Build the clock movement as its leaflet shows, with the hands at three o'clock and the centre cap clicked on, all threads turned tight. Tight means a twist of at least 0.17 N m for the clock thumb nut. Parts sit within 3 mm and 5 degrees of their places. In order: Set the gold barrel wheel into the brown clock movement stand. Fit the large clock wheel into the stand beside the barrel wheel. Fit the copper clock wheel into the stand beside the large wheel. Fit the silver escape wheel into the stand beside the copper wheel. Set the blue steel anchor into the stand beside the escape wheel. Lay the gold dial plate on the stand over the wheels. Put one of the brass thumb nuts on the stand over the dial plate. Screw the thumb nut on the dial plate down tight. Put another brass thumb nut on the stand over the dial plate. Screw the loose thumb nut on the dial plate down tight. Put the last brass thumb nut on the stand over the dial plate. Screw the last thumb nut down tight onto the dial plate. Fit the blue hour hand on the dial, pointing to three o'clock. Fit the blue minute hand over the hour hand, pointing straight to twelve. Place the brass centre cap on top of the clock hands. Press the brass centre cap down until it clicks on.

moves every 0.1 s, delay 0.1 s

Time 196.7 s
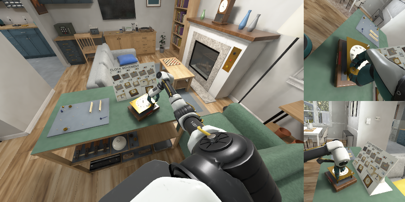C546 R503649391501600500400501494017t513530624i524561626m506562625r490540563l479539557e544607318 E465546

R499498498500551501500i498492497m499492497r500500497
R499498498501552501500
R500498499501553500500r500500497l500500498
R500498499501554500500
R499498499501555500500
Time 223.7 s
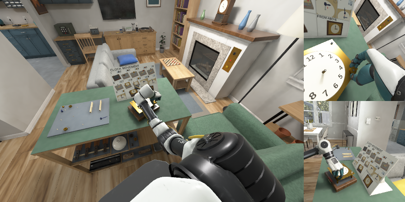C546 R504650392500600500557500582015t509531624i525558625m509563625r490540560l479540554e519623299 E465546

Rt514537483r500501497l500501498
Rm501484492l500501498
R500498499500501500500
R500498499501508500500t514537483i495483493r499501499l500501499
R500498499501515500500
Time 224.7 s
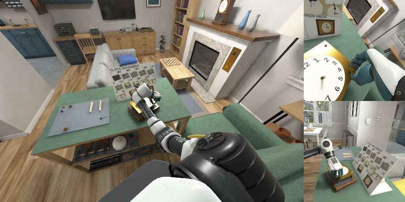C546 R504650391500600500570500572014t511531624i526560625m506560624r490543556l478542551e516622301 E465546

R498498500500504500500
R498498501500512500500
R498498501500515500500t516537482i494479491
hold
hold
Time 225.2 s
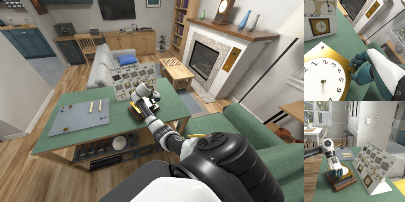C546 R504650391500600500578500562013t511532624i527560625m505559624r490543556l478542551e513620303 E465546

Ri493479490
hold
R499498501500501500500i491478490m501487494
R498497502500508500500i489479490
R499497503501516500500i488479489
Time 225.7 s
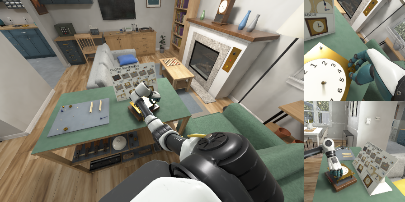C546 R504650391500600499581500559011t515532624i531557624m505559624r490543556l478542551e512619304 E465546

R498498502501514500500
R498498501t514538482i496477490
hold
hold
hold
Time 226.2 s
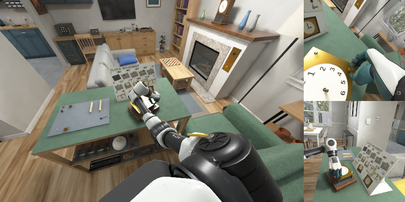C546 R504650391501600500588499547015t513531624i522562626m506558624r490543556l478542551e510617306 E465546

R498498502500508501500t515538481i498478490m499488494
R497498502500516501500
R497498503501514500500
R498498502501506500500i501478491m500489494
R498498503t513536482m500494497
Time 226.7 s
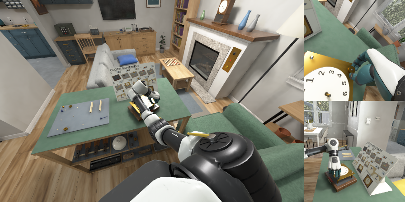C546 R504650391501600500594499533011t515532624i517563625m505553622r490543556l478542551e508614309 E465546

Ri502475490m501498499
Rt510535483i500473489m501503502
hold
Rt508532484m499495497
R497498504t505517494i498486496m499496498
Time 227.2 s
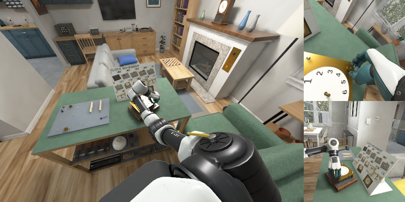C546 R504650392501600500595499532009t517534624i523565626m506552621r490543556l478542551e508613309 E465546

R496497505500498501500t501500500i501500500m500499499
R496495505500486501500t501498500i500502500m501505502
R497493503500465501500t501496500i500503500m501507502
R498491501500449501500t500492500i500506499m501516504r500499502l500499502
R499490501501443501500m501521505r500496503l500499504
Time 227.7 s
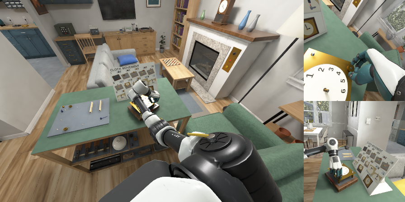C546 R504649392500600499586500551013t517532624i523570627m506549619r490543556l478542551e510616306 E465546

R500490501501442501500t499495500i501502498m501523505r500499505l500499503
R501495498500442500500t499498500i501497499m500508502r500499503l501499505
R501497498501442500500m500500501r500500506
R500498498501442501500r500499505l501499504
R500498499500442501500r500499505
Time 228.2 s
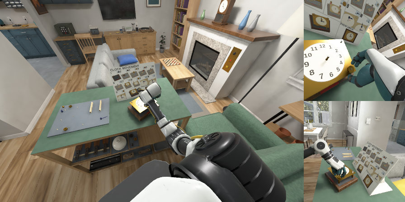C546 R504646393501600500505500600031t516525624i524570625m506571625r490541561l479540557e533624299 E465546

R500498499500442501500r500500502
R499497499501455501500l500500501
R499497498501476501500
R498498498500492501500
hold
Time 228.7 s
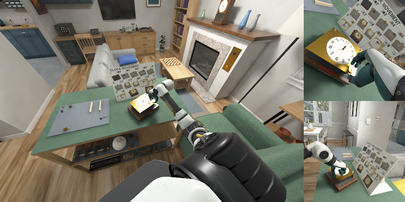C546 R504646392500600500431500572030t515524624i524569625m506569625r490540566l479539560e552617305 E465546

hold
hold
hold
R500498501t500501500i500499500m500499500
R499498503t500504500i500496500m500496500
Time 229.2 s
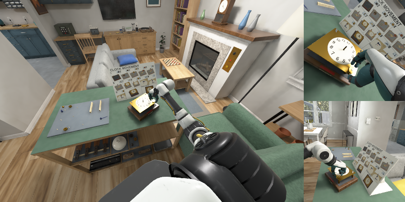C546 R504646393500600500431500572030t515524624i524569625m506569625r490540566l479539560e553617305 E465546

hold
Ri500496500m500496500
Rt499503500i500496500m500496500
Rt499503500m500496500
Rt500503500i500496500m500496500
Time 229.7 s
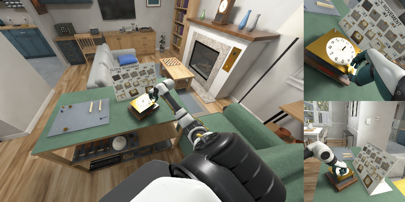C546 R504646394500600500431500572021t515528624i524565625m506564625r490540566l479539560e552616306 E465546

Rt500503500i500496500m500496500
R500500499t500503500m500496500
R500502499t500503500i500496500m500496500
R500504498t500504500i500496500
R500505497
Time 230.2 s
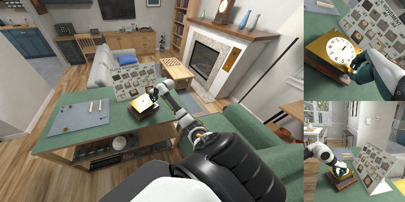C546 R504647394500600500431500572010t515533624i524558625m506557625r490540566l479539560e552617306 E465546

R501507497t500504500
R502510496t500503499i499498499m500499500
R503512496t501513495i498493498m499495498r500500498l500500498
R503514496498502499500t503523490i497489495m499490495r500500497
R503514496498511499500t503523490i497488495m499490495l501500497
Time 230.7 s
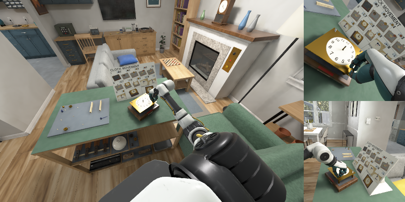C546 R504647395499600502431498572003t515537623i524557625m506554623r490540565l479539559e552617306 E465546

R502514496498521499500i497487495m500494497r500500497l501501497
R502514496498527498500t504521491r500500497
R502513497497528498500t505519492i497487496m500498500l500500498
R502513497497528498500t506517493i497488496m500498500r500500497l500500498
R502513498498529498500t506515494i498489496m500499500l500500498
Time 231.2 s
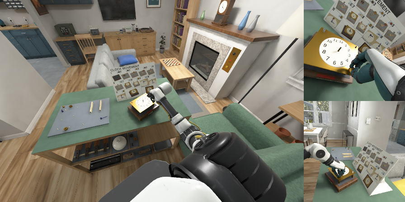C546 R503648394498600502462497592000t511540622i524557625m506549621r490540561l479540555e545622301 E465546

R502513498498529498500t506513495i498491497m500499500r500501497l500501498
R502513498497529498500t506511496i498492497m500499500l500501498
R502512498497529498500i497493497m500500501l500501498
R503512497498529498500t505509497i497494498r499501499
R503512497498530498500r499501499l500501499
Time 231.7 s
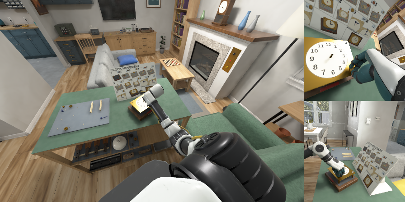C546 R503648394498600502505498600000t511541622i525555624m506550622r491541557l478541552e534625299 E465546

R503512497498530498500t505510497m500499500
R504512497498529499500i497495498r500501499
R505512497498529499500
R505512497497529499500
R505512497497530498500
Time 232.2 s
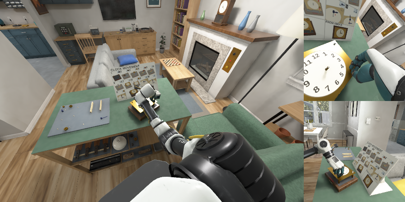C546 R502648394498600502555499583000t512544621i524552624m506552621r490542556l478542551e518622302 E465546

R505512496498530498500
R505511495498529499500t505510496i498496498m500496500r500501500
R506511495498530499500t505510496
R506511495498530499500t504511496m500495500
R505511494498530499500t504512495i498497499m500495500
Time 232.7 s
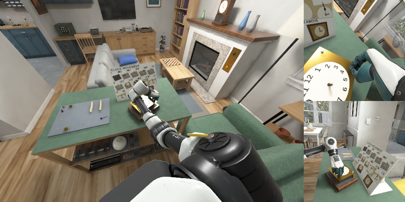C546 R502648394499600501588500547000t513544621i523549622m506552620r490543556l478542551e509613308 E465546

R504511494499529500500
R504511494499529500500
R503510494498528499500
R503510493498519499500t505512496m500496501
Rt505511496i500501501
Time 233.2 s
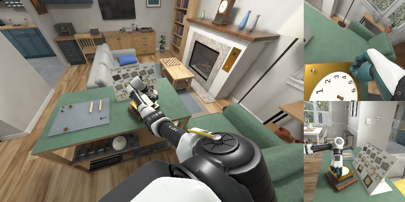C546 R502648395500600502600500505000t512543621i522546621m506551620r490543556l478542551e503603316 E465546

Ri500502501
Rt505511496
Rt504510497m500497501
R502510493t504509497i501503501
R503506494t504505498i501505502m500500502r500499502l500499501
R504502495t503498501i502509504m500504504r500499504l501498505
R505498496t503494502i502511504m500506504r500498505
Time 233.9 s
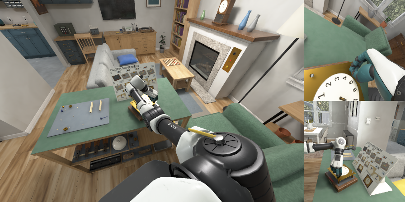C546 R502648394500600501600500499000t512542622i522546621m506551621r490542557l478541552e502601317 E465546

R505495496i502512504m500507504r500499504
R506494496i502514504m500508504l500500502
R503494498i501510503m500506503r500500502l500500502
Rm500501500r500500502
Ri500499500r500500502l500500502
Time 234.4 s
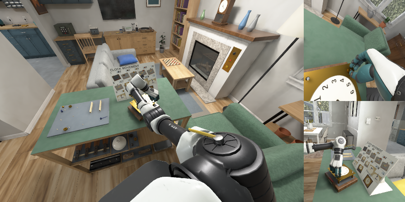C546 R503646394500600500600500498009t515537624i524561626m506560626r490541563l478540557e502602317 E465546

Ri500497499m500498499r500500502
hold
Ri500498499l500499501
Rr500499501
R501498498l501499501
R501498497r500499501
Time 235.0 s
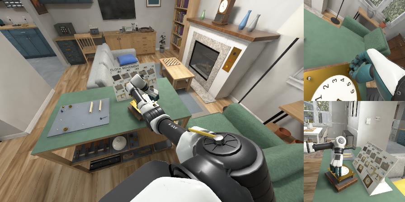C546 R503646394500600500600500498006t515536624i524557625m506558625r490540565l478539560e502602317 E465546

hold
hold
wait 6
R502498499500487500500t500493500i500507500m500506500
R504499499500473500500t500486500i500514500m500513500
R504500498500460500500
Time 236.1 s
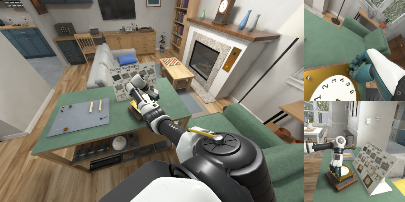C546 R504646393500600500600500510012t515534624i524560625m506561625r490540566l479539560e505607313 E465546

R502498498500452500500
R500498498500447500500
R500498498501445500500
R500499499501445500500
R499500499500448500500
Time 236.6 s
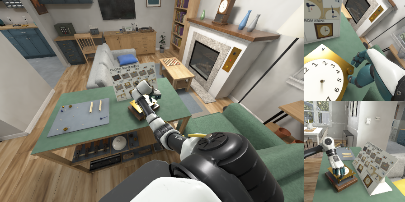C546 R504646394500600500557500582034t515523624i524571625m506571625r490540566l479539560e522622301 E465546

R499501499500459500500
R499503498500472500500
R499505498500485501500
R499505499
R500504499
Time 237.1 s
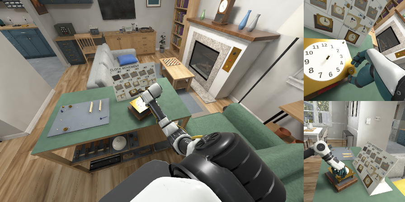C546 R504648393500600500506500600034t515523624i524571625m506571625r490540566l479539560e533624298 E465546

R500503499
hold
hold
hold
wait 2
R499498499
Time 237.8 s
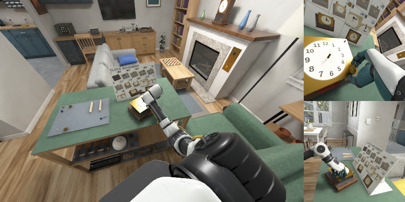C546 R504650393500600500506500600034t515523624i524571625m506571625r490540566l479539560e533625298 E465546

hold
hold
R499498499
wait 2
Rt500505500i500496500m500495500
R499498500
Ri500496500m500495500
Rt500504500i500496500m500495500
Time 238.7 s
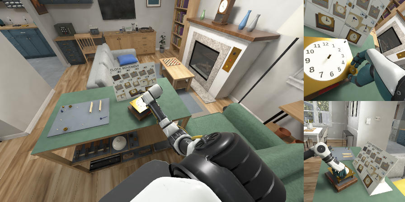C546 R503650394500600500506500600026t515526624i524568625m506566625r490540566l479539560e532624299 E465546

Rt500499500i500496500m500495500
Ri500496500m500495500
Ri500496500m500495500
Ri500496500m500500499
Ri500496500
Ri500496500m500501499
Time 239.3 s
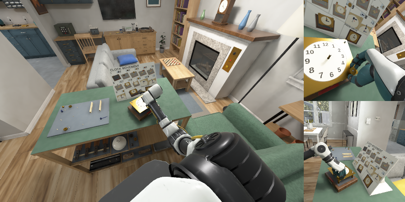C546 R503650394500600500506500600022t515525624i524562625m506561626r490540566l479539560e532624298 E465546

Ri500499500
Rt501511498i499496499m500495499r500500499l500501499
Rt501518496i498493497m500492497r500500497l500500497
Rl501500497
Rt501518494i498491496m500491496r500500497l501500497
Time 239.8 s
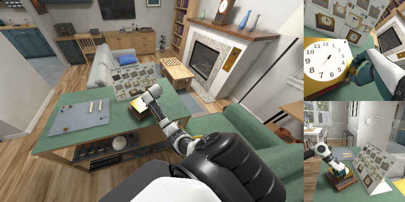C546 R503650394500600500506500600017t516528624i524559625m506562625r490540564l479539558e533624299 E465546

Rt501521493i498490496m499489495r500500497l501501497
Rt502523492i498489496m499488495r500500497
R500498498501503500500t502525491i498487496m499486494r500500497l500500498
R500498499501514500500t502527490i498486495m500485494r500500497l500500498
R500498499500521500500t502528489i497486495l500500498
R500498498500515499500t503531487i496486494m499483492r500501498l500501498
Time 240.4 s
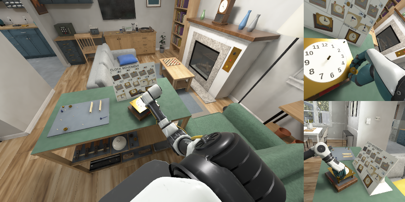C546 R503650394499600501513500599016t515529624i524558625m506561625r491540559l479540554e531625298 E465546

R500498498500506499500t505533486i496486494m498481491
Rt507534486i497485494m497480490r499501499l500501499
R502498498r499501499l500501499
hold
Rt507533485i496485493m503484491r500501499l500501499
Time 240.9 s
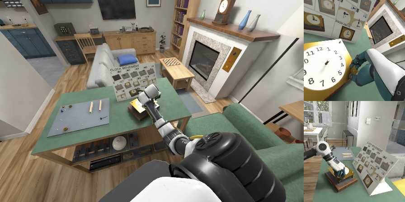C546 R503650394500600500527500596013t513530624i525558625m501559625r490541557l479541552e527624298 E465546

R501498499500505500500
R501498499500513500500
R501498499500513500500t506532486i497483492m502483491r500502499
hold
hold
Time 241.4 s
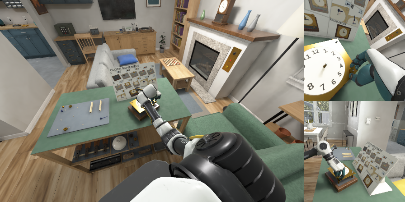C546 R504650394500600500539500592015t513530624i525559625m505560625r490543556l478542551e524624299 E465546

Rt507529488i495485494m500485493
Rt506523492i495488496m499488495
hold
Rt506526491i497486495m499487494
Rt507529488i497484493m500485492
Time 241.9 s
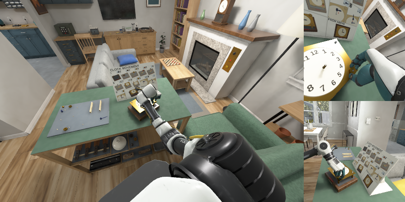C546 R504650394500600500539500592015t514529624i524559625m506560625r490543556l478542551e523624299 E465546

Rt508532486i497482492m500484491
Rt508534485i496482492m499483491
hold
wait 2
R500498499500507500500
R501498499500513500500
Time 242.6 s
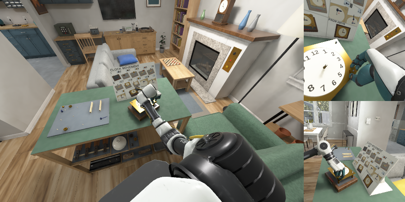C546 R504650394500600500542500591015t512530624i522559625m503560624r490543556l478542551e523623299 E465546

R500498498500511500500
hold
hold
R501498498500506500500
R501498498500510499500
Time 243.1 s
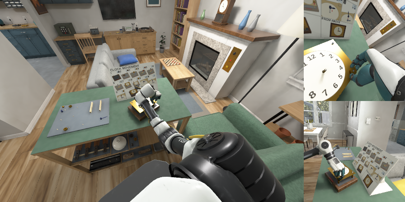C546 R504650394499600500552500585015t511530624i522559625m503560625r490543556l478542551e520623300 E465546

R501498498500508499500
Rt512534485
hold
hold
hold
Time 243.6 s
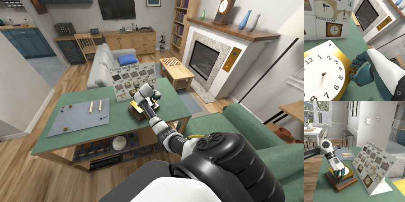C546 R504650394500600500557500582015t511530624i522559625m503560625r490543556l478542551e519622300 E465546

hold
R500498498500506500500
R501498498500510500500
R501498498500508500500
hold
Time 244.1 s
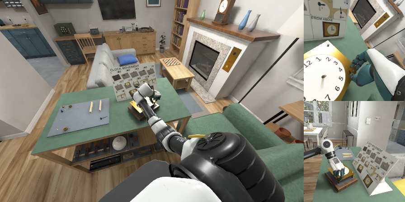C546 R504650394500600501564500577015t511530624i523559625m503559624r490543556l478542551e517621301 E465546

Rt513534485i498481492
R500498499
R500498499
R499498500500501500500t509525491i495485494m502489495
Rt503509498i497495499m501497499
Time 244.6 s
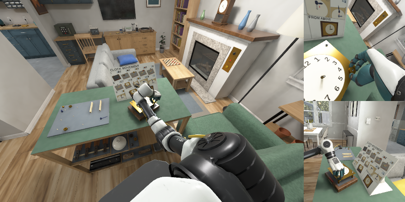C546 R504650394500600500565500576013t513530624i526558625m503557624r490543556l478542551e517621302 E465546

Rt499499500i499501500m499502500
Rt499497500i500503500m499504500
Rt500496500i500505500m499505500
R499498499t502490500i500514500m500514501r500498504l500498504
Rt504490500i499512500m502512501l500499503
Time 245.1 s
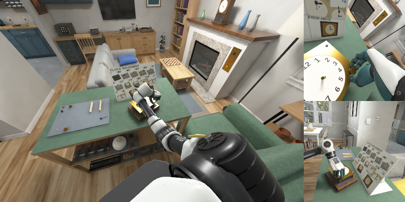C546 R504650394500600500565500576026t512524624i526565626m503565625r490543556l478542551e517621302 E465546

Rt503495501i498508500m503508501r500498507l501498506
Rt502500500l500499503
Rm502500500r500500502l500500503
Rt500502500r500500502l500500502
Rr500500502
Rr500499503
